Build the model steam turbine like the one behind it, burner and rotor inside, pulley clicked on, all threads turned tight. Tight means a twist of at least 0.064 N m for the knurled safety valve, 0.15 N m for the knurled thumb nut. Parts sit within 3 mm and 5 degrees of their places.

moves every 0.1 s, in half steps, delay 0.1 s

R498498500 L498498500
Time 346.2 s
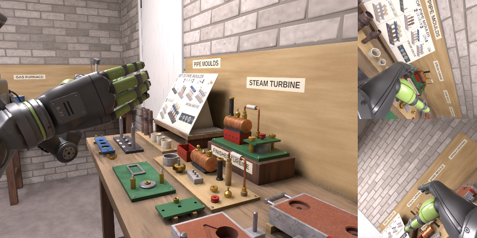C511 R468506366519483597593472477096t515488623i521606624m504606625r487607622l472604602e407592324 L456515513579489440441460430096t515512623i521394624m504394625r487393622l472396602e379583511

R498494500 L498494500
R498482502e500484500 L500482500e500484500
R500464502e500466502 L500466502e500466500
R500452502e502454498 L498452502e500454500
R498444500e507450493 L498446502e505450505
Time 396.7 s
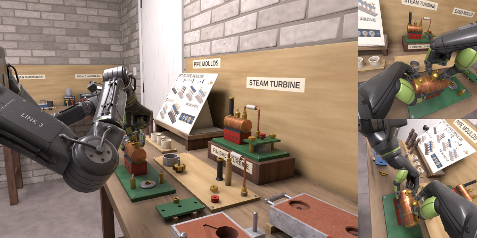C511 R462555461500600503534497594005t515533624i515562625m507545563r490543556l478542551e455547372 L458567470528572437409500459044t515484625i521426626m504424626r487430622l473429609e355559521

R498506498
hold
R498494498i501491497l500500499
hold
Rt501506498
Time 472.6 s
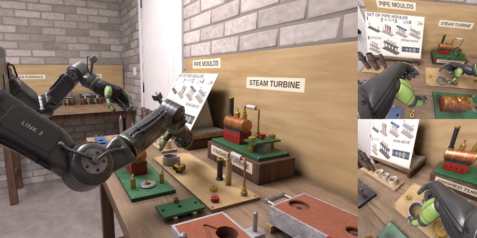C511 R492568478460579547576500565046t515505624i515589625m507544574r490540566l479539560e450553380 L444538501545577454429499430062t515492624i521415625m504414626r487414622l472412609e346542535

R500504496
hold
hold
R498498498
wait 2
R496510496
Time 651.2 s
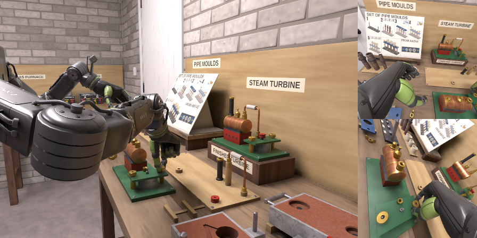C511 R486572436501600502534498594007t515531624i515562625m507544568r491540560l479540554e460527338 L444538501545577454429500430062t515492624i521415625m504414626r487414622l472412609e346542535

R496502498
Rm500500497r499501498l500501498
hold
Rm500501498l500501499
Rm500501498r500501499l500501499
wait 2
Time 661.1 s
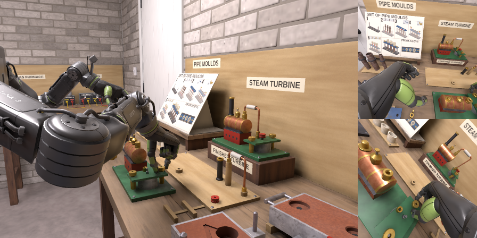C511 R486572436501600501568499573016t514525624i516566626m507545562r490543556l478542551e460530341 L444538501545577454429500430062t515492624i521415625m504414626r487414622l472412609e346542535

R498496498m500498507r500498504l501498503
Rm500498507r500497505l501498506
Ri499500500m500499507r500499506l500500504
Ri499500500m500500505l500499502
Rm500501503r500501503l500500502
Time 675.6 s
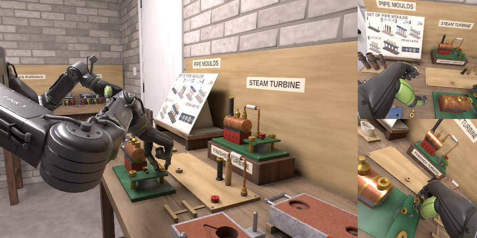C511 R483572435501600502587499549000t515543621i515571624m506545563r490543556l478542551e460534345 L444538501545577454429500430062t515492624i521415625m504414626r487414622l472412609e346542535

R504492496500506500500
hold
R505492495500504500500
R505492495500506500500
hold
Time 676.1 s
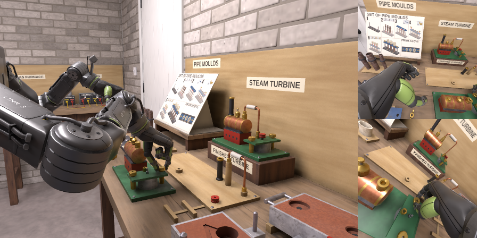C511 R483572435501600502588498547000t515543621i515571624m506545563r490543556l478542551e460534345 L444538501545577454429499430062t515492624i521415625m504414626r487414622l472412609e346542535

hold
R505492495500506500500
hold
R505492495498506498500
hold
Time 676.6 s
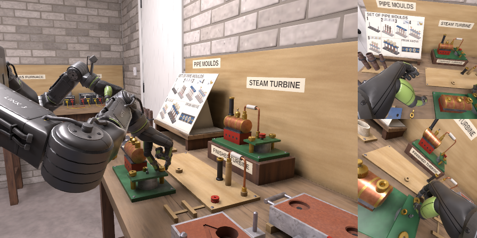C511 R483572435501600502589499545000t515543621i515571624m506545563r490543556l478542551e460535346 L444538501545577454429499430062t515492624i521415625m504414626r487414622l472412609e346542535

R498498498502500500500
hold
R500496496500500502500t513541466
hold
hold
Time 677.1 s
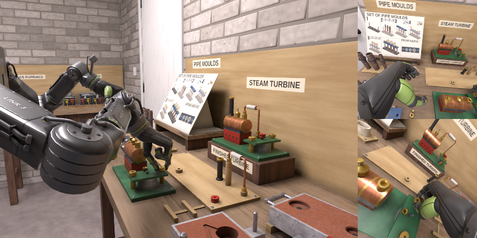C511 R483572435501600502589498546000t515544620i515572624m506545563r490543556l478542551e459535346 L444538501545577454429500430062t515492624i521415625m504414626r487414622l472412609e346542535

Rt509531480i510450476
Rt502510496i502483497
Rt500499500i500501500
Rt500498499i500505500
Rt500496499i499507500m500500501r500500501
Rt500482502i500509500m500499505r500498503l500498504
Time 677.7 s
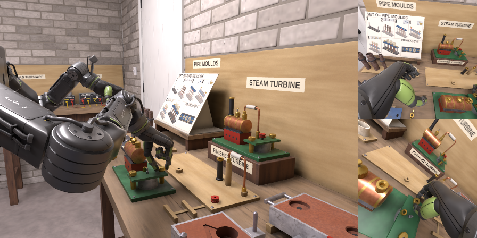C511 R484572435501600502589499545004t515540621i515573625m506545563r490543556l478542551e460535346 L445538501545577454429499430062t515492624i521415625m504414626r487414622l472412609e346542535

Rt500481503i500505500m500500506r500498506l500499503
Rt500486503i500499501m500500506r500500504l501498506
Ri500494500m500500506r500500502l501499504
Rt500494501i500493500m500499505r500500502l501499504
Rt501494501
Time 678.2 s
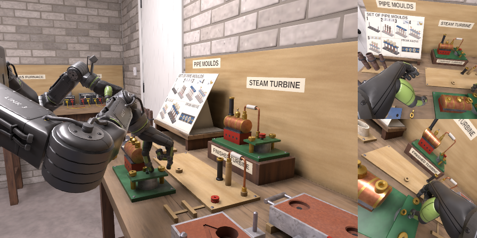C511 R484572435500600502589499545021t514524624i515576625m506544572r490541562l479539557e460534346 L445538501545577454429499430062t515492624i521415625m504414626r487414622l472412609e346542535

Rr500500502
Rt501493501r500500502l500500501
Rt501492501r500500502
Rt501492501
Rt501491501r500499501
Rr500499501
Rt501491501
Rt501491501
Rt501490501
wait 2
Rt501489500
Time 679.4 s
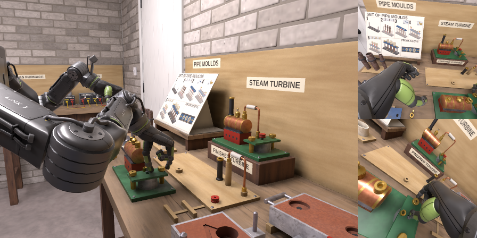C511 R484572435501600502589499545021t515522624i515573625m506543574r490540566l479539560e460534346 L445538501545577454429499430062t515492624i521415625m504414626r487414622l472412609e346541535

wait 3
R492502497500494500500t501489501
R492502497500486500500
R492502497500484500500t500488501
R492502497500484500500
R493502495500484500500
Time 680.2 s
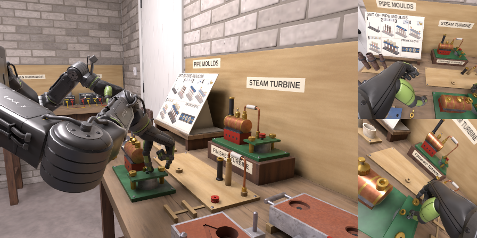C511 R484572435501600502585498552022t516521624i515573625m506543574r490540566l479539560e460534344 L444538501545577454429499430062t515492624i521415625m504414626r487414622l472412609e346541535

R493502495500484500500
R493502495500484500500t499489500
R494502497500484500500
R498500500500484500500t501499500
R498500500500484500500t501507500m500500501
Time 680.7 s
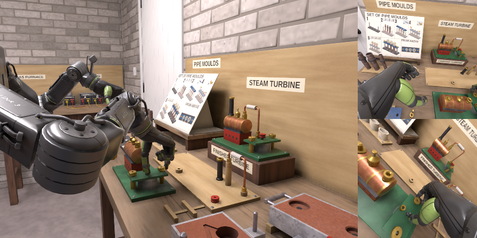C511 R483572435501600502576498565033t515510625i515574625m506543574r490540566l479539560e459533341 L444538501545577454429500430062t515492624i521415625m504414626r487414622l472412609e346542535

R498500498500484500500t501509500
R500500498500486500500t501511499
R500500498500492500500t500510499i501498500
Rt500507499
Rt499505500i500499500
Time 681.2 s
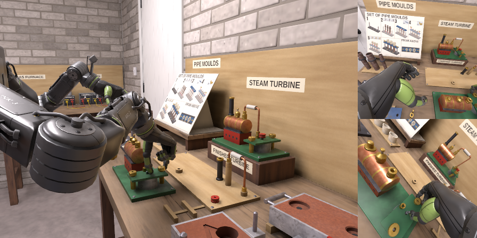C511 R483572435500600501569499572022t515521624i515574625m506543574r490540566l479539560e459532340 L444538501545577454429500430062t515492624i521415625m504414626r487414622l472412609e346542535

hold
Rt500501500i499500500
hold
R498494500t500499500
R498472500t500498500
R498444498502498498500t500497500i501500500
R493422495502494500500
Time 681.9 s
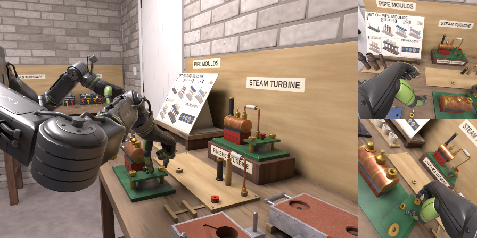C511 R483568435500600502569499573021t515522624i515574625m506543574r490540566l479539560e460529340 L445538501545577454429499430062t515492624i521415625m504414626r487414622l472412609e346542535

R481416492500490500500t500504500i500495500e513458493
R460442483500480500500
R443478475500470500500i500495500
R441504473500466500500t500503499i500496499m500500499
R448518476498468500500t500499500i500499500m500501500
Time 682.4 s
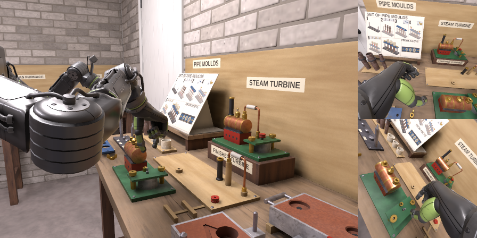C511 R475555432501600502557498582016t515525624i515569625m506543574r490540566l479539560e460523335 L444538501545577454429499430062t515492624i521415625m504414626r487414622l472412609e346542535

R460530481498472500500t500503499i500496499m500500499l500500499
R469536486500478500500t501507499i501492499m500500497r500500497l501500497
R481540492500484502500
R491538495500488500500t500497501i500504501m500500501r500500501l500500501
R496528498i499507501r500500502l500500502
